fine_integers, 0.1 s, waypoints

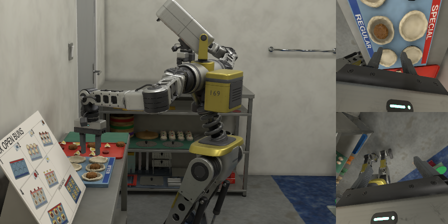R 275 -279 1135, 0 0 -100, -1 -100 0, 110. L 243 503 928, 0 0 -100, 98 22 0, 49. Camera -813 1714 1429, 50 -84 -21, -86 -52 3
27544,-27919,113473,-31402,129,-7,11000,24309,50326,92764,-19628,-24476,15,4857

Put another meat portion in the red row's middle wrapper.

27545,-27942,113459,-31411,1,0,11000,30898,46242,92786,-19517,-24571,20,4857
